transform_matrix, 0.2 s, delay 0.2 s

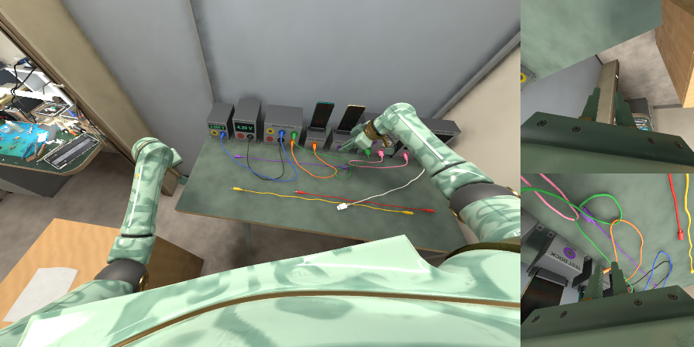R 505 -432 126, 30 28 -91, -70 71 -1, 16. L 531 256 125, 44 24 -87, -51 86 -2, 26. Base. Head -11 57. Camera 106 -10 654, 54 -11 -83, -19 -98 0
right matrix: -0.649 -0.701 0.296 0.505 -0.644 0.713 0.277 -0.432 -0.405 -0.011 -0.914 0.126; gripper: 0.016
left matrix: -0.742 -0.509 0.436 0.531 -0.448 0.861 0.242 0.256 -0.498 -0.015 -0.867 0.125; gripper: 0.026
base: 0.000 0.000 0.000
head: -0.190 0.988

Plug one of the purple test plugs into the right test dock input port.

right matrix: -0.649 -0.701 0.296 0.505 -0.643 0.713 0.280 -0.434 -0.407 -0.009 -0.913 0.125
left matrix: -0.742 -0.509 0.435 0.531 -0.447 0.860 0.245 0.254 -0.499 -0.013 -0.866 0.125
base: -0.002 0.010 0.009
